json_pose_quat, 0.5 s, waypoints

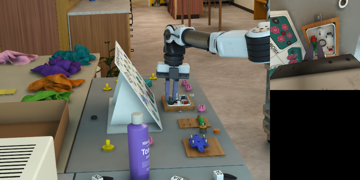R 627 -76 30, 9 -2 -100, -97 24 -9, 13. Base. Camera 1100 1297 497, -23 -93 -29, -97 26 -4
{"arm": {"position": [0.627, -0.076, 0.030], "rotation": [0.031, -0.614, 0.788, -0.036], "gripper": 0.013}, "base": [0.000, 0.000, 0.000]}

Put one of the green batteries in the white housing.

{"arm": {"position": [0.627, -0.075, 0.029], "rotation": [0.023, -0.617, 0.786, -0.035], "gripper": 0.028}}
